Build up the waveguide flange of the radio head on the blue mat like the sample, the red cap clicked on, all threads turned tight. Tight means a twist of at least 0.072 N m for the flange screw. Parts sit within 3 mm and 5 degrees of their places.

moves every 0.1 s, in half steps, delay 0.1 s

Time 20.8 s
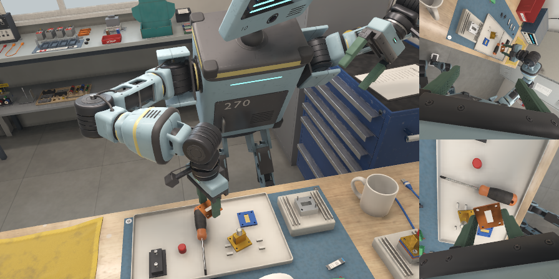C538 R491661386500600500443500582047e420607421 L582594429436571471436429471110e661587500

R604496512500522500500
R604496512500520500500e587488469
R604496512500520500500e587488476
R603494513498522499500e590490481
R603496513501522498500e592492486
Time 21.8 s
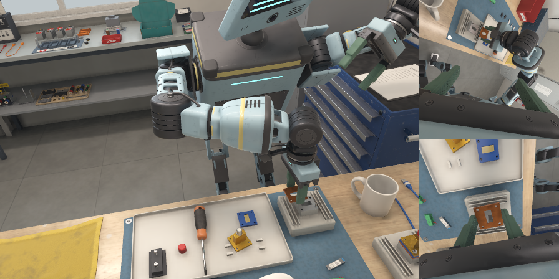C538 R547659393500600500480500598047e470603410 L582595428436571471436429471110e662587500

R537522505
R511522500
R501514498
R498504499
hold
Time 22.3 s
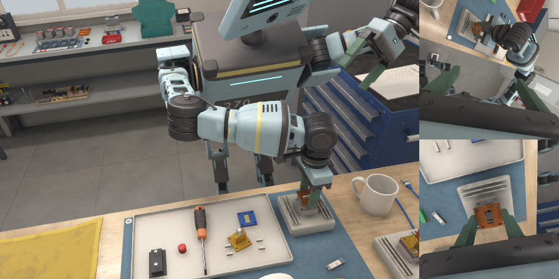C538 R554664393500600500485500599047e480606411 L582594428436571471436429471110e662587500

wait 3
R498502499
R499508497
R499510497
R498510499
R500510500
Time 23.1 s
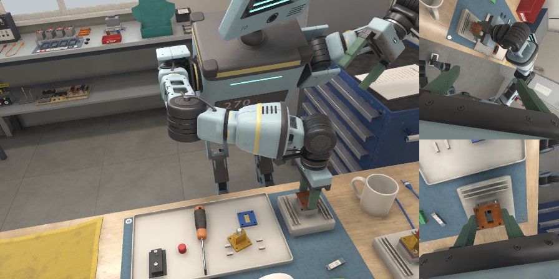C538 R554665393500600500485500599047e479606411 L582594429436571471436429471110e662587500

R500510500
R500510500
R500512500
R500512500
R500510500
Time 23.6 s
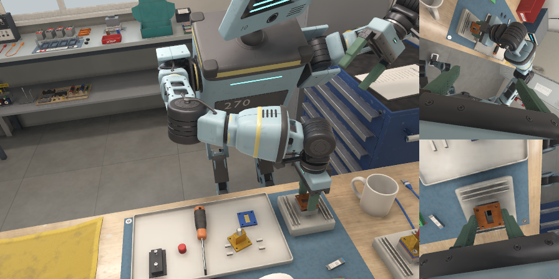C538 R554668393500600500485500599047e479608411 L582594429436571471436429471110e662587500

R500508500
R500508500
hold
hold
R500504500500500500500
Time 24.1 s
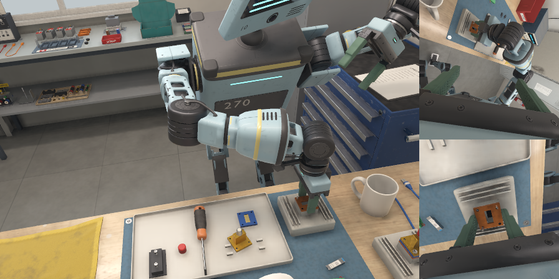C538 R554670393500600500485500599047e479609411 L582594429436571471436429471110e662587500

hold
R500504500500500500511
R500502500
R499500502
hold
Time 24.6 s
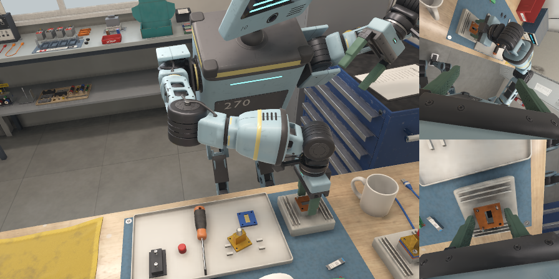C538 R554670393500600500485500599058e479609410 L582595428436571471436429471110e662587500

hold
R500498500
hold
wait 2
R500486500
R496470499
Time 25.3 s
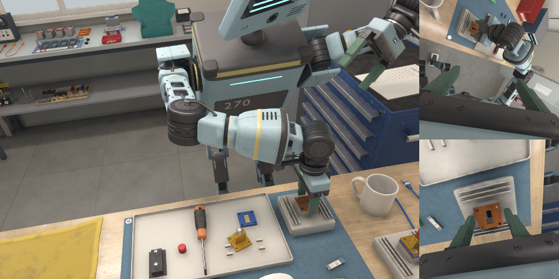C538 R554669393500600500485500599058e479609411 L582594429436571471436429471110e662587500

R477454498
R451452500
R420468499500502500500
R399496498e401490497
R391508497e395494503
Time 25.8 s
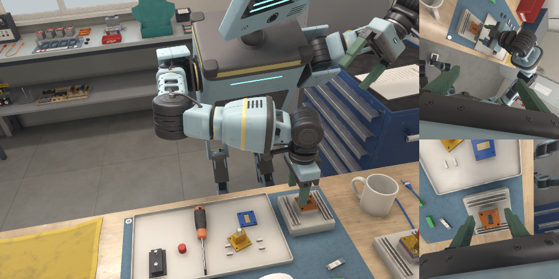C538 R544660393500600499485501599058e468603410 L582594429435570470436429471110e662587500

R394508499502502501500
R403510497
R415522500
R443540499
R473554499500502500500
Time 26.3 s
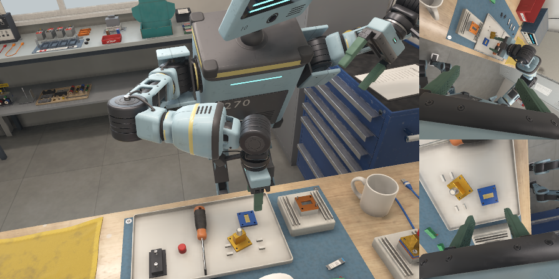C538 R516663392500600500486500599058e442604412 L582594429436571471436429471110e662587500

R494548500
R500532500
R500516500
hold
hold
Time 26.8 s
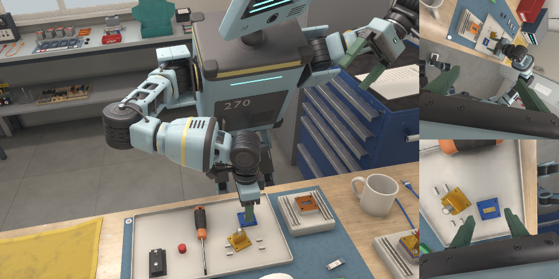C538 R513673392500600500487500599058e439610412 L582594429436571471436429471110e662587500

hold
R502510501
R504522499500498500500
R504532499e508510496
R503536499e505508498
R502532501e505512498
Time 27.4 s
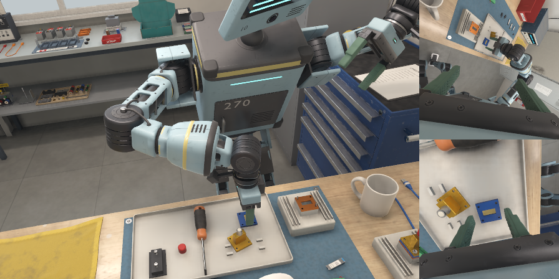C538 R513677392500600500486500599058e440611412 L582595429436571471436429471110e661587500

R502522501
hold
hold
hold
hold
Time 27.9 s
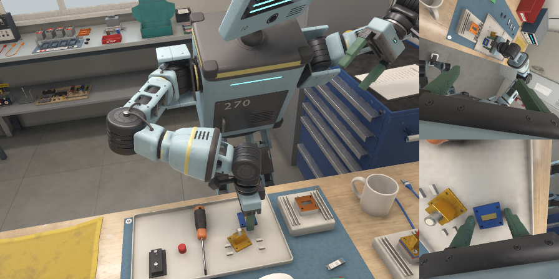C538 R514682392500600500486500599058e440614411 L582594429436571471436429471110e661587500

R500500500500500500485
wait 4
R500500500500500500494
hold
hold
R500488500
R500470500
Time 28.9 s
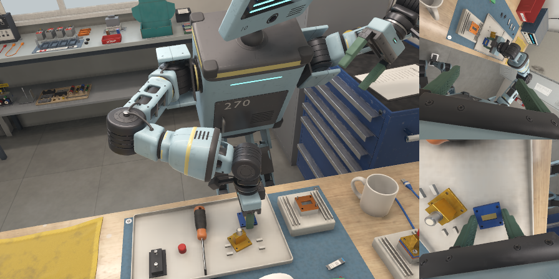C538 R514682392500600500486500599047e440614411 L582594429436571471436429471110e661587500

R500444500
R504424499500496500500
R515426499500482500500
R530440500500466500500
R551460501500442500500
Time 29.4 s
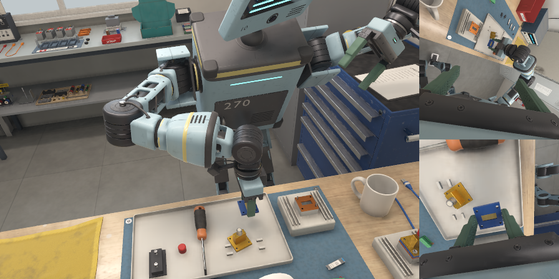C538 R515667392500600500481500598047e441607412 L582594429436571471436429471110e661587500

R568476501500424500500e563488489
R576486502500416500500
R580488501500410500500
R580492501500408500500
R578494500498410499500
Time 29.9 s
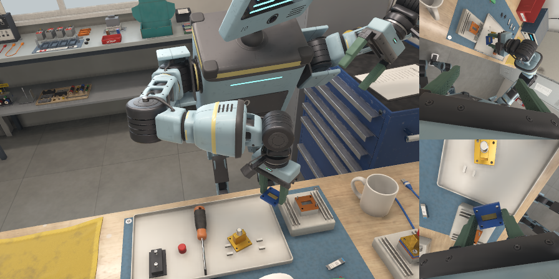C538 R533660393500600500422499563047e458605410 L582594429436571471436429471110e661587500

R572494500499416497500
R565496502501424498500
R551504501500442500500
R536514500498458499500
R519520500498476499500
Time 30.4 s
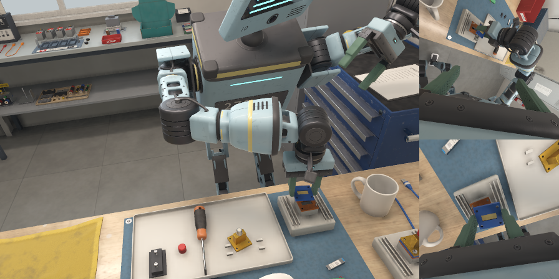C538 R551659393499600500400499495047e477607410 L582594429436571471436429471110e661587500

R504520499
R500514500
hold
hold
hold
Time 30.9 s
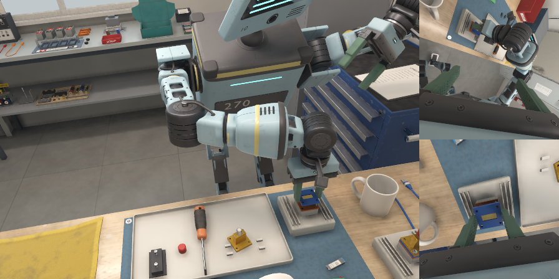C538 R554663393500600500401500485047e479610410 L582594429436571471436429471110e661587500

hold
R500502500
R500506500
R500508500
R501510503
R501510503
R500510500
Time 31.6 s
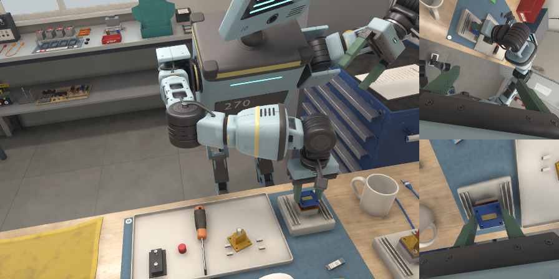C538 R554665393500600500401500485047e479610410 L582594429436571471436429471110e661587500

R500510500e500500500
R500510500e500498500
R500508500501500498500
R500510500
R500508500
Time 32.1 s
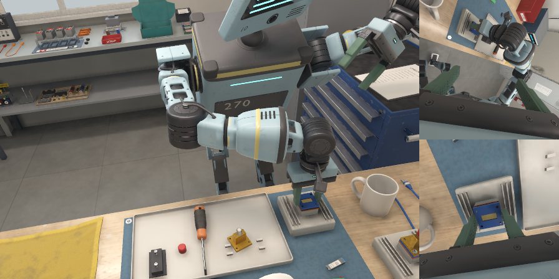C538 R554668393500600500401500485047e479611410 L582595429436571471436429471110e661587500

hold
hold
R500502500500500500510
R500500500 L500500500
hold
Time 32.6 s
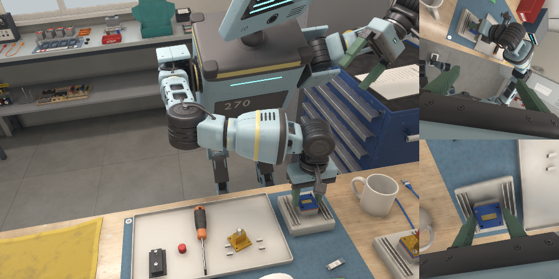C538 R554668393500600500401500485057e479611410 L582594429436571471436429471110e661587500

hold
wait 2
R500486500
R496470499500500500488
R474458489500496500500
R450458480500490500500
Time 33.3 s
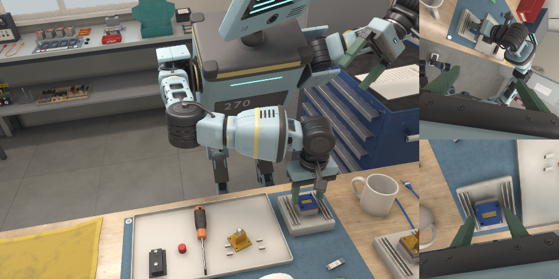C538 R553665393500600500401500485051e478610410 L582594429436571471436429471110e661587500

R424474469500484500500
R406498465502480501500
R400506460500480500500
R401506461500480500500
R401506461499480502500e423500509
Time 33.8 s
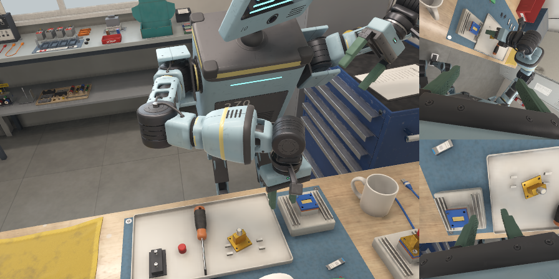C538 R533660385500600500404500470045e460608409 L582594429436571471436429471110e661587500

R401508463499482502500
R412510467500484500500
R429516473502486501500
R460516481500492500500
R486520493
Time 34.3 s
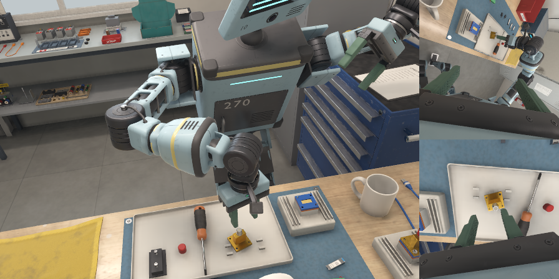C538 R509663375500600500411500455045e441610412 L582594429436571471436429471110e662587500

R500514500
hold
R500500500
hold
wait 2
R500512500
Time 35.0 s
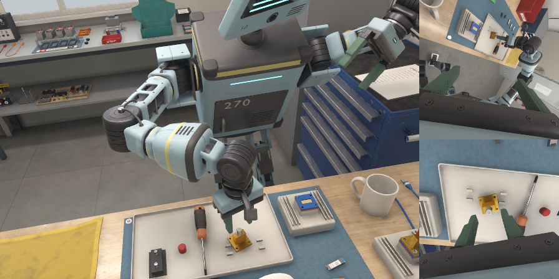C538 R507665375500600500411500454045e440612412 L582594429436571471436429471110e662586500

R500524500
R499534502
R500540500
R500542500
R500540500
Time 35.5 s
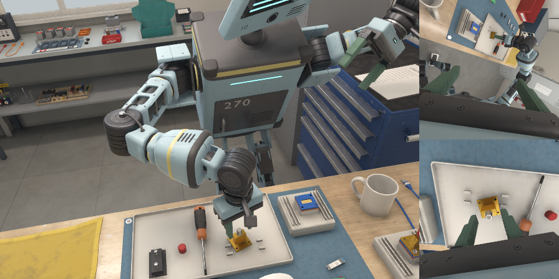C538 R507672375500600500411500454045e439615412 L582594429436571471436429471110e662586500

R500534500
R500524500
R500514500
hold
hold
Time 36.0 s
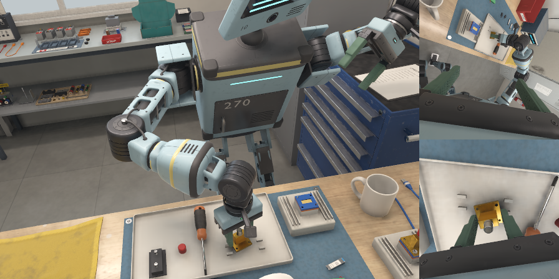C538 R507680375500600500411500454045e440619412 L582594429436571471436429471110e662586500

hold
R500500500500500500479
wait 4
R500500500500500500492
hold
hold
R500486500
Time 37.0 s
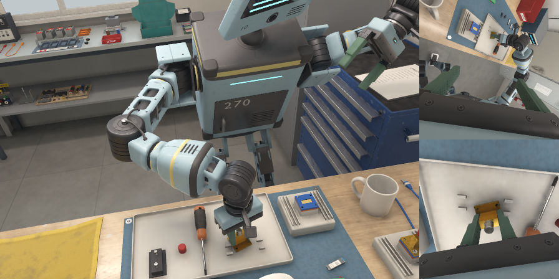C538 R507680374500600500411500454032e440619412 L582594429436571471436429471110e662587500

R500466500
R502436501
R508418503e506452500
R532420511500506500500e525452496
R562434524499512502500
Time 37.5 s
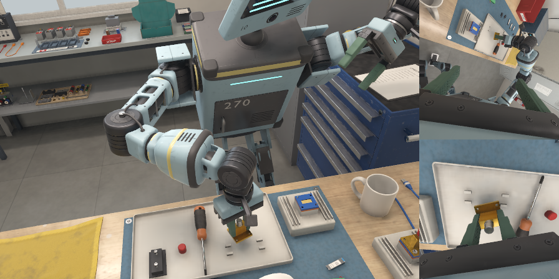C538 R507668375500600500411500454032e440613412 L582594429436571471436429471110e662587500

R582460533499516502500
R595480536500518500500
R597490537503520499500
R599490539501520498500
R599490539500520500500
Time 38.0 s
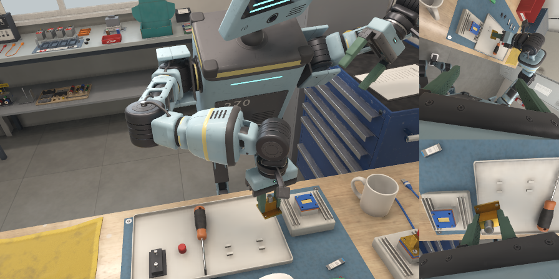C538 R529658383500600500405500468032e457607409 L582594429436571471436429471110e662587500

R595492538500518500500
R582500531500516500500
R563510525498512499500
R535520515
R511522504501502498500
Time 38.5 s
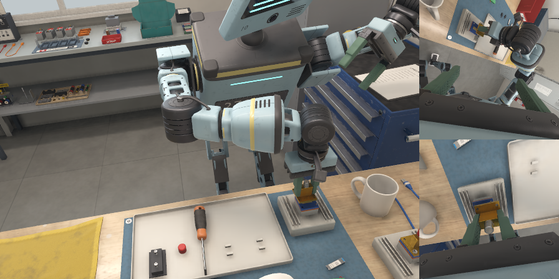C538 R552658393499600500401499484032e478607411 L582594429436571471436429471110e662587500

R500514500
hold
hold
hold
hold
hold
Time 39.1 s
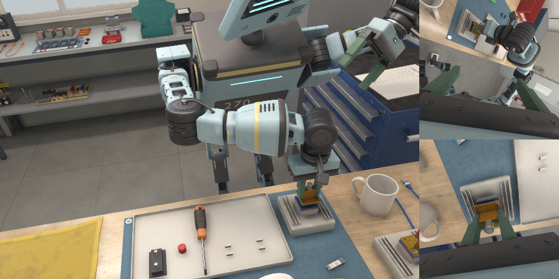C538 R554661393500600500401500485032e479608411 L582594429436571471436429471110e662587500

R498500499
R500504500
R500508500
R500510500
R500510500500498500500e500496500
R499508502
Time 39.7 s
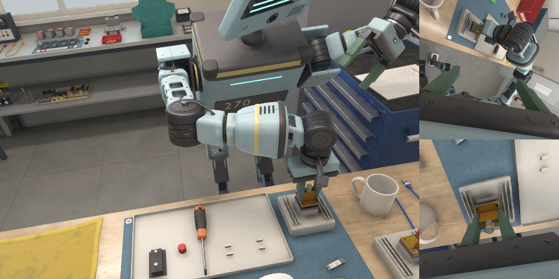C538 R554663393500600500401500484032e479609410 L582594429436571471436429471110e662587500

R499506502
R500508500
R500508500
hold
hold
R500502500500500500514
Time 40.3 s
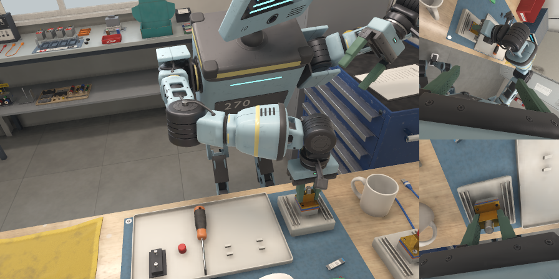C538 R554665393500600500401500484032e479609410 L582594429436571471436429471110e661587500

hold
hold
hold
hold
hold
R500486500
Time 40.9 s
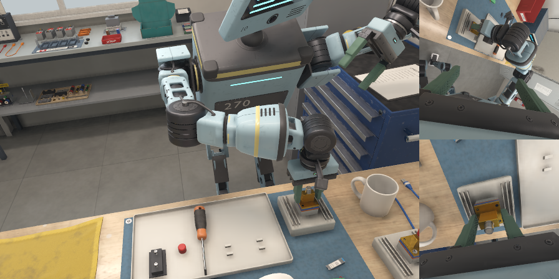C538 R554665393500600500401500484046e479609410 L582594429436571471436429471110e662587500

R500466500
R498438499
R492422497500500500474
R462436488
R426468480
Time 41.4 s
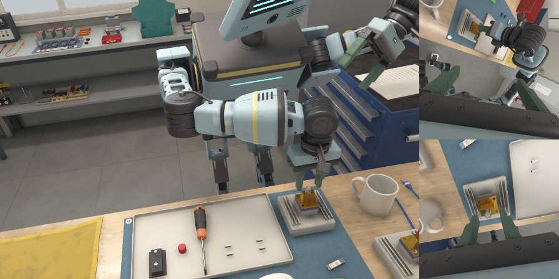C538 R552651393500600500401500484033e478603411 L582594429436571471436429471110e662587500

R401494473
R399510473
R399516473
R399516475
R399514475e415506512
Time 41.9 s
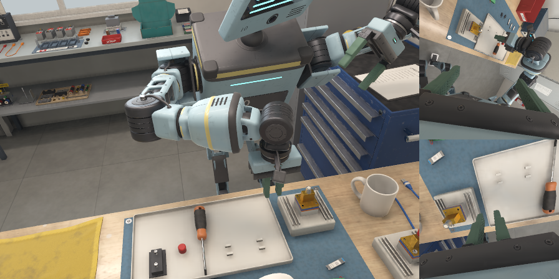C538 R526651386500600500401500484020e456604410 L582594429436571471436429471110e662587500

R397514474e417504517
R397514472
R397516472
R399514473499502502500
R399514475
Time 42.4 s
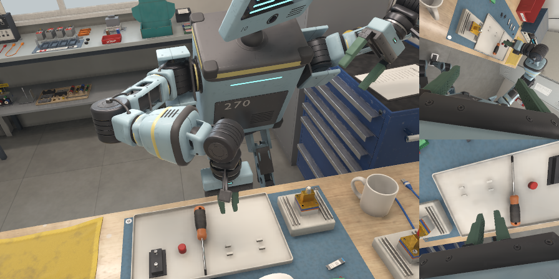C538 R498655378500600500401500484020e433607415 L582594429436571471436429471110e661587500

R399514475
R399514473e444508531
R397514472e448504532
R399514473
R403516474
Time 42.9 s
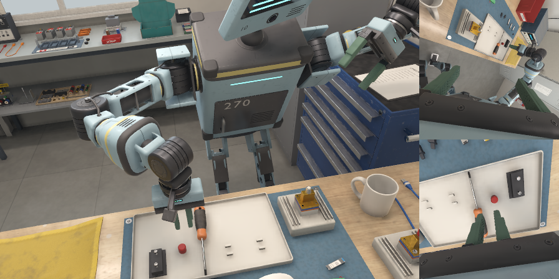C538 R470659371500600500401500485020e416610423 L582594429436571471436429471110e662587500

R411520477
R440536485
R467548492
R487542495
R496530499
